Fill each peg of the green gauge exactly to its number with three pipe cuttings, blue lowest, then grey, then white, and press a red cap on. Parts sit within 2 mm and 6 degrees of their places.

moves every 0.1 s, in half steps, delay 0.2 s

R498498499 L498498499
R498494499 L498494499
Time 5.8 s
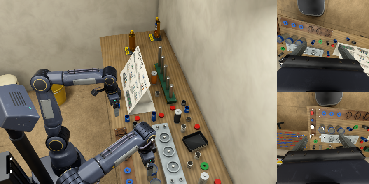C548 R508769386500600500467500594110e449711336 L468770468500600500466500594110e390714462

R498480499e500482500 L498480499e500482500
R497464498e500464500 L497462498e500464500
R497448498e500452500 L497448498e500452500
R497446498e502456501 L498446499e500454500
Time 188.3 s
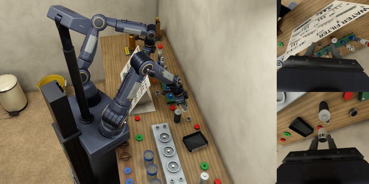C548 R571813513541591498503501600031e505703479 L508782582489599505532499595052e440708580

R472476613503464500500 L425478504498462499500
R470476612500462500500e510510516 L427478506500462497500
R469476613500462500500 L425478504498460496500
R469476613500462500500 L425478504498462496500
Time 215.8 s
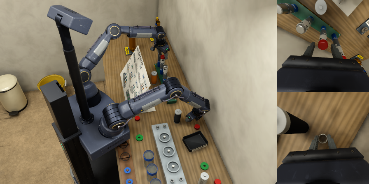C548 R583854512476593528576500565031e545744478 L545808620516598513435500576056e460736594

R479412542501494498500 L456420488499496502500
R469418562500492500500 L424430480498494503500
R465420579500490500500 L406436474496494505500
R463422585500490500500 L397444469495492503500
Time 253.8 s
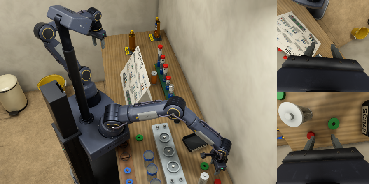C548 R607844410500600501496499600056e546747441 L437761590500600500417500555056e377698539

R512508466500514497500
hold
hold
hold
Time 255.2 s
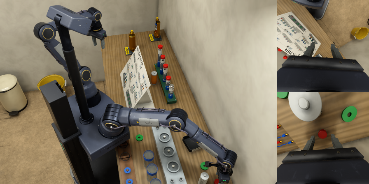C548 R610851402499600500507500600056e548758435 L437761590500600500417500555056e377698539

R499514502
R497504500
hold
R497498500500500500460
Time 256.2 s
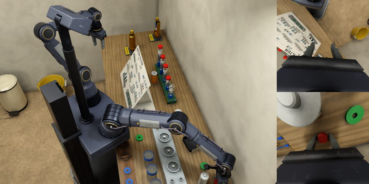C548 R610855402499600500507500600035e549761435 L437761590500600500417500555056e377698539

hold
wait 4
R495470509
R491444524500498500500
R482436555498494499500
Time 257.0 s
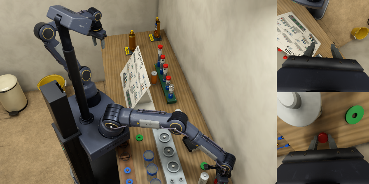C548 R609854402499600500507500600034e549759435 L437761590500600500417500555056e377698539

R468452585500492500500
R465464605500490500500e482420568
R464468609500490500500
R463470611500490500500
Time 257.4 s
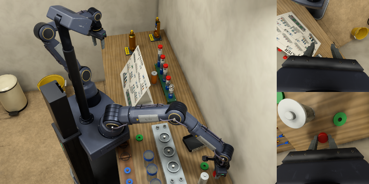C548 R605844417500600500502500600034e545742445 L437761590500600500417500555056e377698539

R461470607500490500500
R461470610502490501500
R463470611502490501500
R463472614500490500500
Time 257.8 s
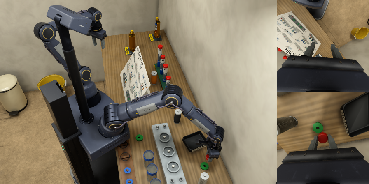C548 R598838440500600500495500600034e540729458 L436761590500600500417500555056e377698539

R463472611500488500500
R464472609500488500500
R464472609500490500500
R463472611500490500500e464476555
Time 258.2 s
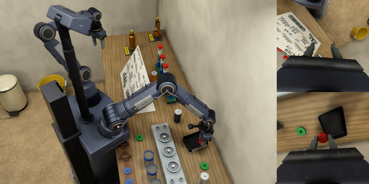C548 R592833460500600500488500599034e533721468 L436761590500600500417500555056e377698539

R463470611502490501500e464480555
R464472609502490501500e466482549
R464472607500490500500
R462472613500488500500
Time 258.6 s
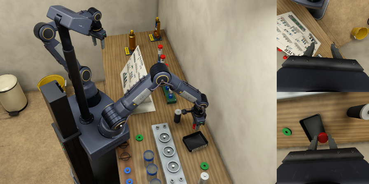C548 R585827483500600500481500598034e525716479 L436761590500600500417500555056e377698539

R463472611500488500500
R463472611500488500500
R463472608500490500500
R464472609500490500500
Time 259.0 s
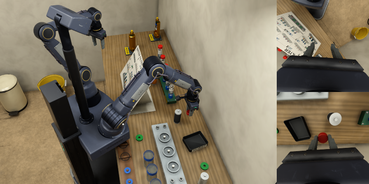C548 R577822506500600500473501596034e518714488 L436761590500600500417500555056e377698539

R464472609502490501500
R464472609502490501500
R463474611500490500500
R464476609500488500500
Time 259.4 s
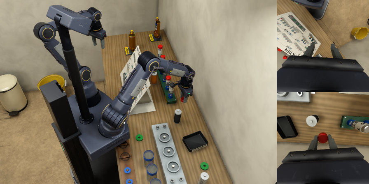C548 R570816528500600500467500594034e513715497 L436761590500600500417500555056e377698539

R464478607501488498500
R467480599503490500500e480526548
R472486580502492501500
R485492544
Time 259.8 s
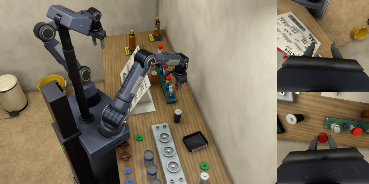C548 R563812551501600499459501591034e508719507 L436761590500600500417500555056e377698539

R493496515
hold
hold
hold
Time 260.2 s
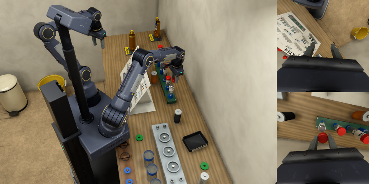C548 R560810560500600500457500590034e507722510 L436761590500600500417500555056e377698539

hold
R501500496
R502500494
hold
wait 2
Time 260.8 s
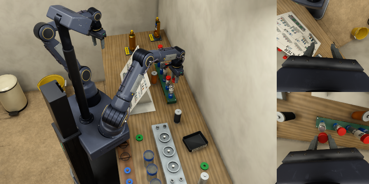C548 R561811559500600500457500590034e508722510 L436761590500600500417500555056e377698539

R485506490
R473516486501500498500
R473520486
R485522490
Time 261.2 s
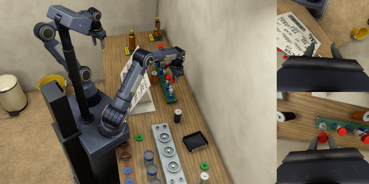C548 R559812558500600500457500590034e506720509 L436761590500600500417500555056e377698539

R494526495
R500528497
R500526497
R500524497
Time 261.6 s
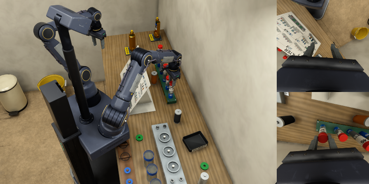C548 R556817557500600500457500590034e506721510 L436761590500600500417500555056e377698539

R500522497
R500520497
R500524497
R500526497
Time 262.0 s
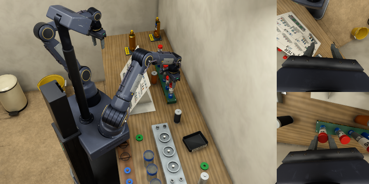C548 R556820557501600501457500590034e507722511 L436761590500600500417500555056e377698539

hold
hold
R500506497
R500498497
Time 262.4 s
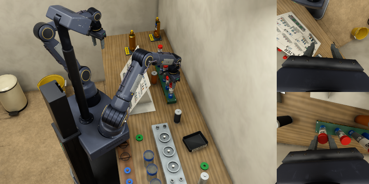C548 R556821557501600501457500590034e507722511 L436761590500600500417500555056e377698539

R500496497
hold
hold
hold
hold
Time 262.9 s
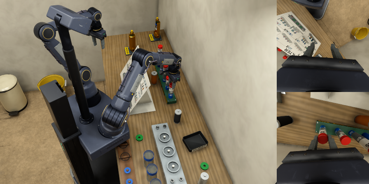C548 R556821557500600500457500590034e507722511 L436761590500600500417500555056e377698539

hold
R498496499
hold
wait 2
R500492497
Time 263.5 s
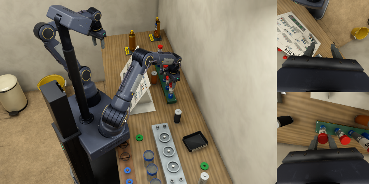C548 R556821557500600500457500590034e507722511 L436761590500600500417500555056e377698539

R500484497
R500480497
R498486499
R498500499
R498512499
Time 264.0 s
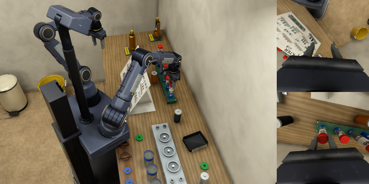C548 R556818557500600500457500590034e506721510 L436761590500600500417500555056e377698539

R500516497
R500512497
R500510497
R498506499500500500512
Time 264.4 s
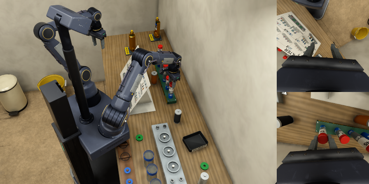C548 R556820557500600500457500590034e507722511 L436761590500600500417500555056e377698539

hold
hold
hold
R500498497
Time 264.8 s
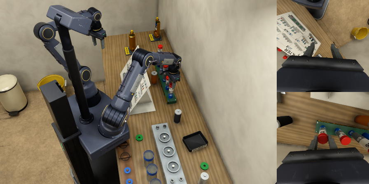C548 R556821557500600500457500590044e507722511 L436761590500600500417500555056e377698539

hold
R500494497
R500476497
R500460497
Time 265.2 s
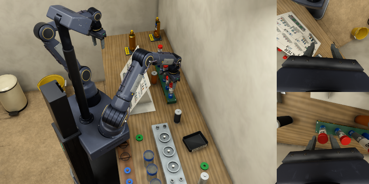C548 R556821557500600500457500590046e507722511 L436761590500600500417500555056e377698539

R498466499
hold
hold
R500500497500500500468
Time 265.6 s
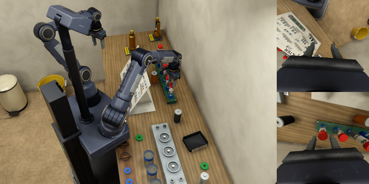C548 R556816557500600500457500590046e506720509 L436761590500600500417500555056e377698539

hold
hold
hold
hold
hold
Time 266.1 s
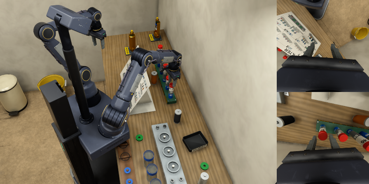C548 R556816557500600500457500590022e506720509 L436761590500600500417500555056e377698539

hold
R500506497
R500516497
R500522497
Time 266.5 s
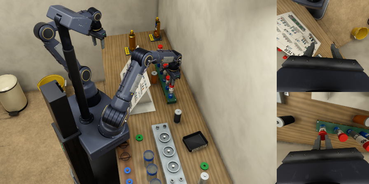C548 R556817557500600500457500590014e506720509 L436761590500600500417500555056e377698539

R498522499
R498528499
R498532499
hold
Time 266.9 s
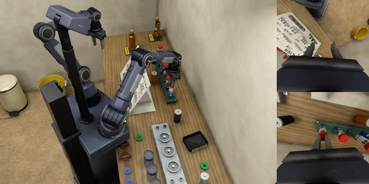C548 R556817557501600500457500590014e507721510 L436761590500600500417500555056e377698539

R498528499
R498512499
R498494499500500500532
R498490499
hold
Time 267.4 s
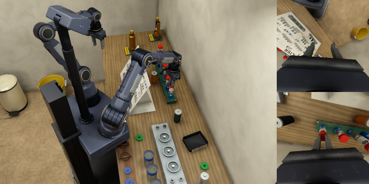C548 R556817557500600500457500590014e506721510 L436762590500600500417500555056e377698539

R498494496500500500500
hold
hold
hold
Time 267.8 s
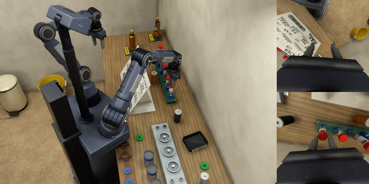C548 R556816557500600500457500590046e506720509 L436761590500600500417500555056e377698539

R498504499
R498512499
R500518497
R500520497
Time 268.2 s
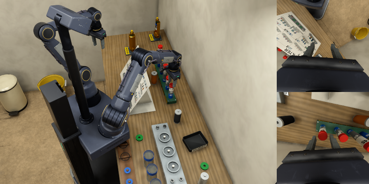C548 R556817557500600500457500590046e506721510 L436761590500600500417500555056e377698539

R500514497
hold
hold
R498498499500500500460
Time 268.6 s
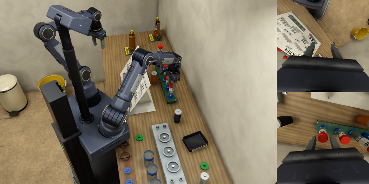C548 R556820557500600500457500590046e507722511 L436761590500600500417500555056e377698539

R498498499500500500460
R498498499500500500460
R500500497500500500461
hold
hold
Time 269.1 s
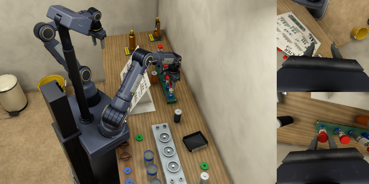C548 R556820557500600500457500590034e507722511 L436761590500600500417500555056e377698539

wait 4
R498496499
R498494499
hold
hold
hold
R498494499500500500522
hold
hold
hold
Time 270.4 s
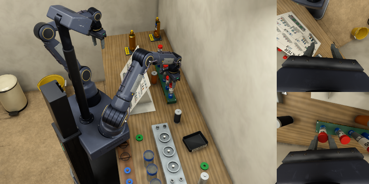C548 R556820557500600500457500590038e507722511 L436761590500600500417500555056e377698539

hold
hold
hold
hold
